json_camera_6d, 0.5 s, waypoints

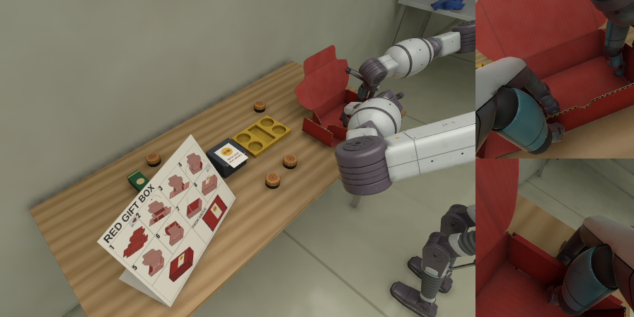R 579 -248 1446, -11 72 69, 69 -44 57, 6, tips 20 44 152, 30 70 154, 6 70 153. L 499 -140 1304, 22 54 82, 66 53 -53, 2, tips 23 -50 151, 30 -71 154, 6 -72 153. Base. Camera 1697, -4 -69 -72
{"right": {"position": [0.579, -0.248, 1.446], "rotation": [-0.714, -0.536, 0.450, 0.692, -0.441, 0.572], "gripper": 0.006, "thumb": [0.020, 0.044, 0.152], "index": [0.030, 0.070, 0.154], "middle": [0.006, 0.070, 0.153]}, "left": {"position": [0.499, -0.140, 1.304], "rotation": [0.715, -0.658, 0.237, 0.663, 0.530, -0.529], "gripper": 0.002, "thumb": [0.023, -0.050, 0.151], "index": [0.030, -0.071, 0.154], "middle": [0.006, -0.072, 0.153]}, "base": [0.000, 0.000, 0.000]}

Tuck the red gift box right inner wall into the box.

{"right": {"position": [0.579, -0.246, 1.446], "rotation": [-0.716, -0.534, 0.450, 0.689, -0.440, 0.575], "gripper": 0.000, "thumb": [0.019, 0.049, 0.151], "index": [0.029, 0.066, 0.152], "middle": [0.007, 0.068, 0.153]}, "left": {"position": [0.500, -0.149, 1.298], "rotation": [0.723, -0.652, 0.227, 0.651, 0.533, -0.540], "gripper": 0.015, "thumb": [0.022, -0.040, 0.152], "index": [0.030, -0.077, 0.154], "middle": [0.006, -0.077, 0.154]}, "base": [0.000, 0.000, 0.000]}
